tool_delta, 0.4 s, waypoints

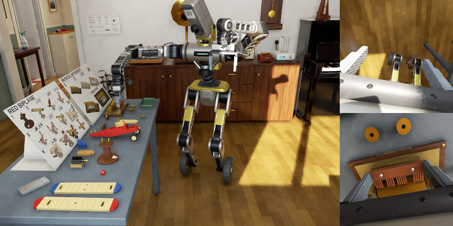R -328 559 1610, 0 100 0, -5 0 -100, 99. L 257 308 1363, 0 100 0, -93 0 37, 110. Base. Camera 612, -1 37 93, 100 3 0

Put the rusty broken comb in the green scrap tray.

R529481468500500500481 L500500500 B500500500
